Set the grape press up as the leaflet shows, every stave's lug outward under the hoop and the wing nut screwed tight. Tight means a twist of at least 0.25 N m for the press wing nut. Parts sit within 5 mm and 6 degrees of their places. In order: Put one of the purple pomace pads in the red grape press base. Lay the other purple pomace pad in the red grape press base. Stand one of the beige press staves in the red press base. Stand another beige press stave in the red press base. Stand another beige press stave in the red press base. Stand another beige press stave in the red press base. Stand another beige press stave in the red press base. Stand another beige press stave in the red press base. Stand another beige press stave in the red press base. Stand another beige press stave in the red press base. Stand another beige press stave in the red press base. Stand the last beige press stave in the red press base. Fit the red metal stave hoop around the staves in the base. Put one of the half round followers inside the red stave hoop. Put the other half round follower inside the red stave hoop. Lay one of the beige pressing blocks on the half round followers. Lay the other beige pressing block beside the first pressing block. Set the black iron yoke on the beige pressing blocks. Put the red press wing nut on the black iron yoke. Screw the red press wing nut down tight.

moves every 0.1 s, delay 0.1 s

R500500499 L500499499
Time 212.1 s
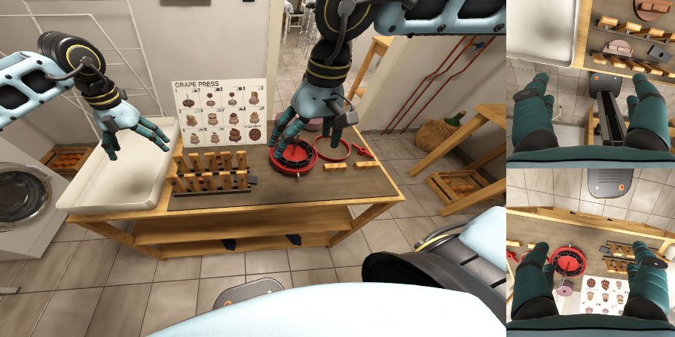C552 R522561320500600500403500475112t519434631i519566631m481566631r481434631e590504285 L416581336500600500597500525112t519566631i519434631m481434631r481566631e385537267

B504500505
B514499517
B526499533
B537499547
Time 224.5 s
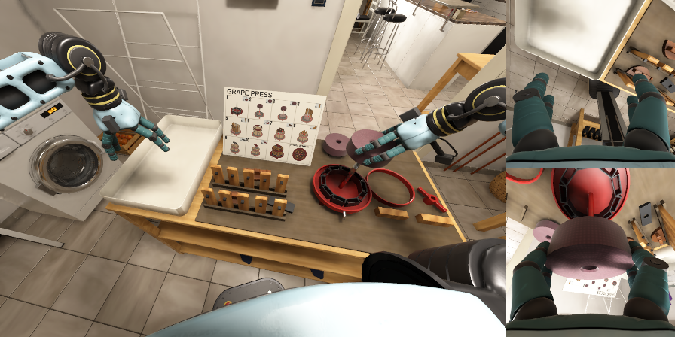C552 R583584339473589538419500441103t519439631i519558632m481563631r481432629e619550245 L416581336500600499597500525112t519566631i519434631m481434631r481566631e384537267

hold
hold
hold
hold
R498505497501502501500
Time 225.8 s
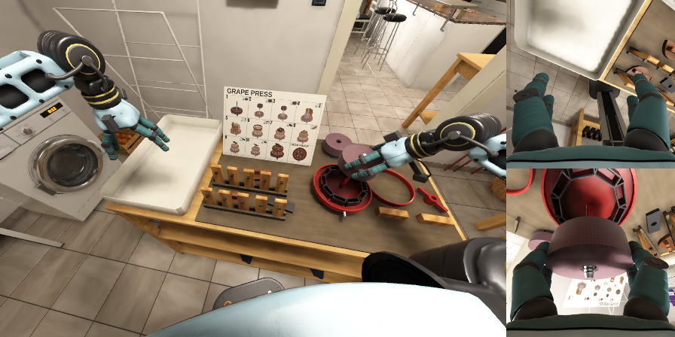C552 R582606338473588540417500444103t519439631i519558632m481563631r481432629e618550243 L416581336500600500597500525112t519566631i519434631m481434631r481566631e385537267

R499551497e501500510 Le501501502
R499549498e501501512
R499545498
R500536498i501454499m501449501r501557502
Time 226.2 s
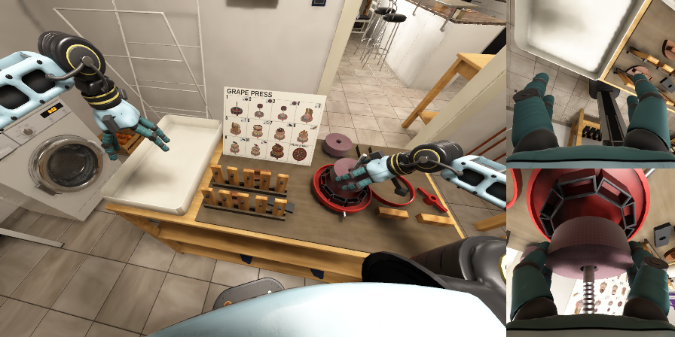C552 R582621338473588540417500444103t519439631i519558632m481563631r481432629e619550246 L416581336500600500597500525112t519566631i519434631m481434631r481566631e385537267

R500525497i501454499m501449501r501557502
R500513497i501454499m501449501r501557502
Ri501454499m501449501r501557502
Ri501454499m501449501r501557502
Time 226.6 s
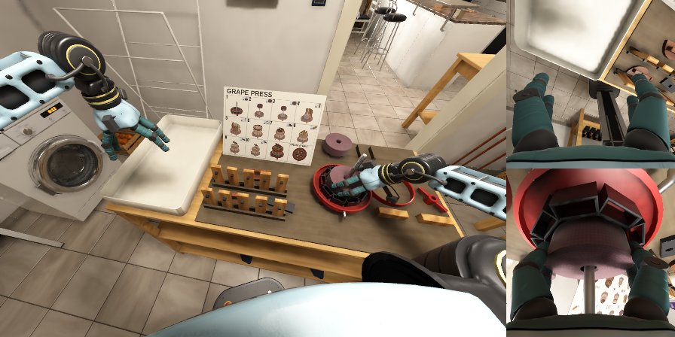C552 R582628338473588540417500444103t519439631i519558632m481564631r481432629e619550248 L416581336500600500597500525112t519566631i519434631m481434631r481566631e384537267

Ri501454499m501449501r501557502
Ri501454499m501449501r501557502
Rt498527504i501455499m501449501r501557502
Ri502455499m501449501r501557502
R499499499t499520504i501466502m501462504r501543506
R499498499t500507502i500488502m500487503r500514504
Rt500499500i500501500m500501500r500499500
R499497499t500497500i500503500m500503500r500497499
R500495499t500495499i500504500m500504499r500495498
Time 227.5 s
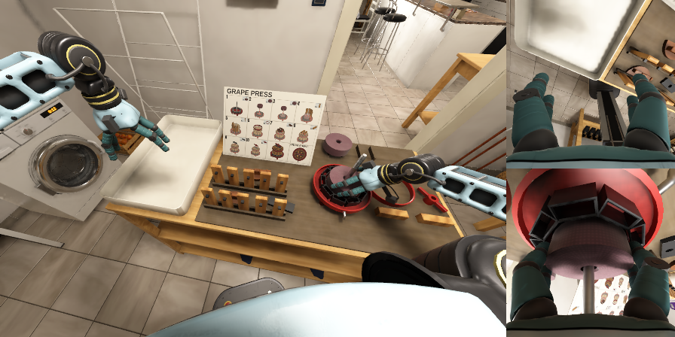C552 R582627338473588540417500444109t519436631i519561632m481566630r481430629e619550249 L416581336500600500597500525112t519566631i519434631m481434631r481566631e385537267

R501487496t500489496i500513496m500509496r500493496
R503476494t500490495i500512495m500507496r500496498
R503459493500501500500t500494497i500509496r500499500e498500481
R503447498t500497497i500506496m500504497r500499499e499500484
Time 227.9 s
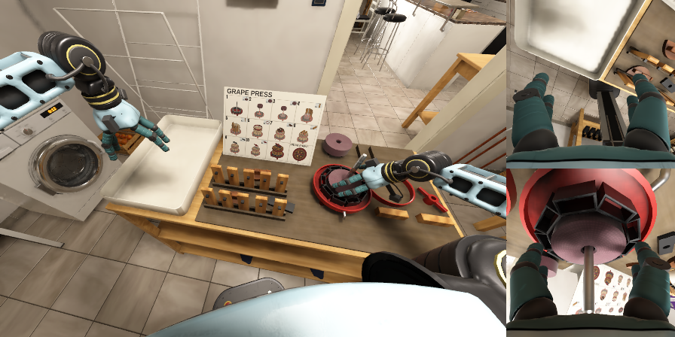C552 R583619337473588540417500445112t519426627i519572628m481573627r481425627e619550245 L416581336500600499597500525112t519566631i519434631m481434631r481566631e385538267

R498442515500504500500e500503506
R495445536500506500500i500503498m500502499
R493458557499510500500
R495475570499512500500
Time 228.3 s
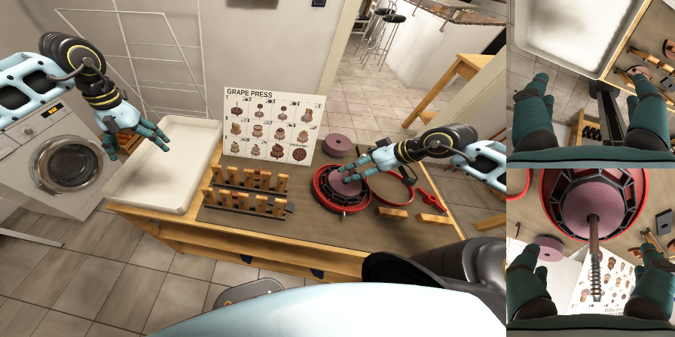C552 R582604347476588541414500450112t519425625i519575626m481576625r481424626e619550251 L416581336500600500597500525112t519566631i519434631m481434631r481566631e385538268

R500498574500513500500
R505517573501513499500
R512530570501513499500
R518536568501513499500
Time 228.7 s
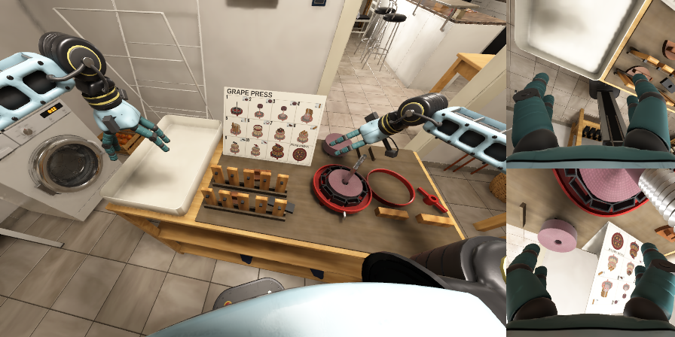C552 R584608374482588543407499464112t519425625i519575626m481576625r481424625e616550273 L416581336500600500597500524112t519566631i519434631m481434631r481566631e385538267

R525539565501513499500
R528540561501512499500
R527539550502511498500
R523537537502508498500
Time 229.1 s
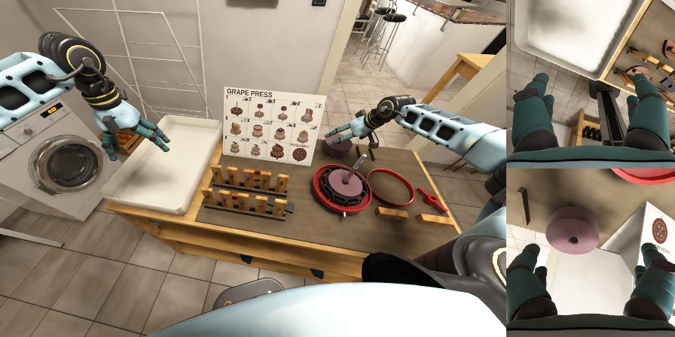C552 R592619391487589544403498475112t519425625i519575626m481576625r481424625e606553292 L416581336500600500597500525112t519566631i519434631m481434631r481566631e384537267

R516531522502506498500
R510523511
R505514504
hold
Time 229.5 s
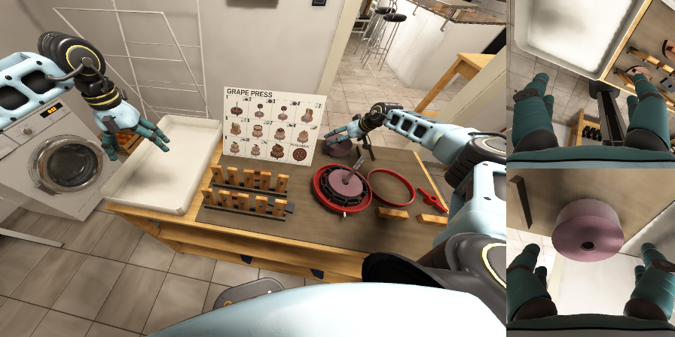C552 R596628398490588546402499479112t519425625i519575626m481576625r481424625e600557298 L416581336500600500597500525112t519566631i519434631m481434631r481566631e384537267

hold
R500500499
hold
hold
R500510498t500502502i500498501m500498501r500502501
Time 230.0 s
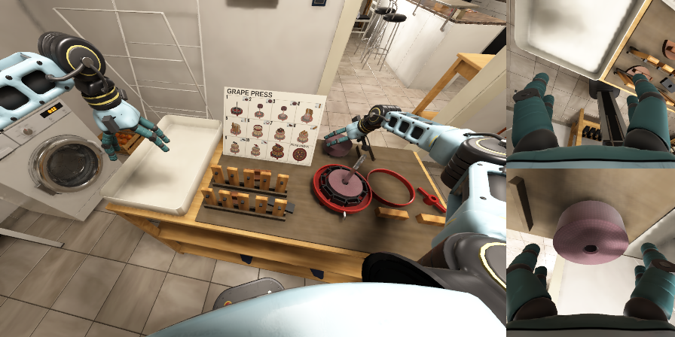C552 R597629398490588546402500480112t519425625i519575626m481576625r481424625e600558299 L416581336500600500597500525112t519566631i519434631m481434631r481566631e385537267

R500521498t500504502i500490505m500489505r500510505
R500526498t500502501i500498501m500498501r500502501
R500523498t500506503i500489505m500488505r500511505
R499515498t500502502i500498502m500498502r500502502
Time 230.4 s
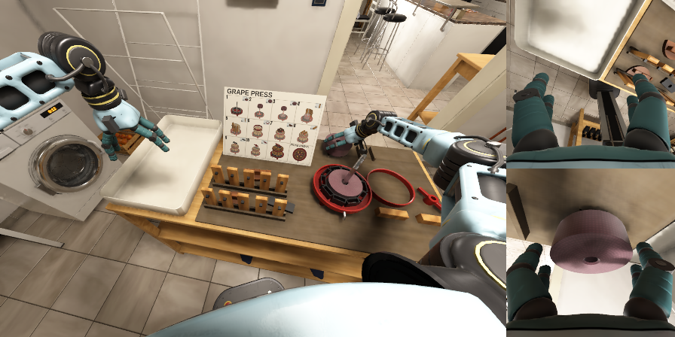C552 R597636398490588546402500479112t519428627i519570628m481570628r481429628e598561300 L416581336500600500597500525112t519566631i519434631m481434631r481566631e384537267

R499507498t500508504i500490503m500491503r500510503
Rt500509503i500492501m500496502r500506502
Rt500510502i500493500m500502499r500498499
Rt500507502i500493502m500488504r500511504
